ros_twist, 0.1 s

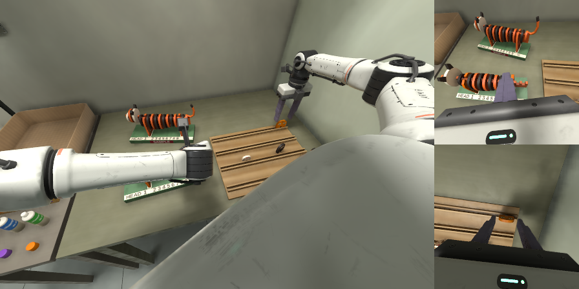R 413 -665 87, 0 0 -100, -40 -92 0, 61. L 482 -157 140, 71 -11 -70, -15 -99 0, 0. Base. Head -38 49. Camera 130 -47 588, 52 -40 -76, -61 -79 0

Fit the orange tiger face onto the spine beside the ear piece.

right_twist: {linear: {x: -0.001, y: 0.005, z: -0.094}, angular: {x: 0.00, y: 0.00, z: 0.04}}
right_gripper: {position: 0.061}
left_twist: {linear: {x: 0.000, y: 0.000, z: 0.000}, angular: {x: 0.00, y: 0.00, z: 0.00}}
left_gripper: {position: 0.000}
cmd_vel: {linear: {x: 0.000, y: 0.000}, angular: {z: 0.00}}
head: {pan: 0.00, tilt: 0.00}
